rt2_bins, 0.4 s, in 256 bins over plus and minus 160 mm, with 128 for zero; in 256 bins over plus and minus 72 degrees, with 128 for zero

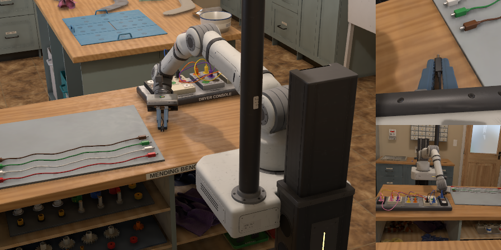R 573 174 15, -78 28 -57, 34 94 0, 11. Base. Camera -1238 728 937, 85 -30 -44, -35 -94 -2

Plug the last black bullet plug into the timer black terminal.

0 133 122 163 124 117 134 255 128 128 128
